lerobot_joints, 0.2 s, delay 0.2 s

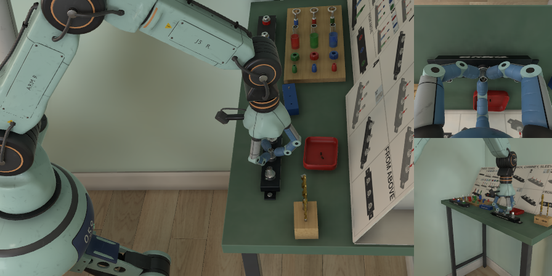R joints -8 22 99 -2 48 -49, 478 66 27, 0 0 -100, 54 84 0, 14, tips 0 -14 130, 12 8 131, -14 7 131. Torso joints 191. Camera 552 -797 958, -16 70 -70, 99 8 -15
{"j1.pos": -7.6, "j2.pos": 22.4, "j3.pos": 98.7, "j4.pos": -1.7, "j5.pos": 48.1, "j6.pos": -49.0, "grip.pos": 10, "thumb_x.pos": 0.0, "thumb_y.pos": -14.5, "thumb_z.pos": 130.4, "index_x.pos": 11.9, "index_y.pos": 7.8, "index_z.pos": 130.7, "middle_x.pos": -14.0, "middle_y.pos": 6.8, "middle_z.pos": 130.6, "t1.pos": 191.1}

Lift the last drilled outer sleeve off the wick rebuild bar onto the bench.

{"j1.pos": -8.1, "j2.pos": 20.5, "j3.pos": 97.3, "j4.pos": -1.8, "j5.pos": 51.4, "j6.pos": -48.6, "grip.pos": 13, "thumb_x.pos": 0.0, "thumb_y.pos": -16.9, "thumb_z.pos": 131.9, "index_x.pos": 14.5, "index_y.pos": 8.8, "index_z.pos": 131.7, "middle_x.pos": -14.5, "middle_y.pos": 7.5, "middle_z.pos": 131.5, "t1.pos": 191.2}
